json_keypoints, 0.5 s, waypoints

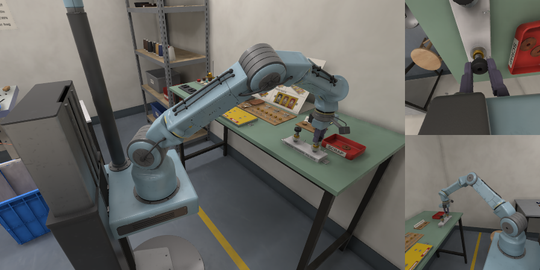R 663 -104 934, -1 0 -100, 98 21 -1, 24. Base. Camera 24 -607 1386, 29 81 -52, 93 -35 -3
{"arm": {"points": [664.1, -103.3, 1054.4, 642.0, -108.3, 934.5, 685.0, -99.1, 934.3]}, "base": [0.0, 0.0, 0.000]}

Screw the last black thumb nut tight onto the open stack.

{"arm": {"points": [667.9, -90.3, 1054.3, 654.9, -76.9, 934.2, 680.6, -105.2, 934.4]}, "base": [0.1, 0.1, 0.000]}
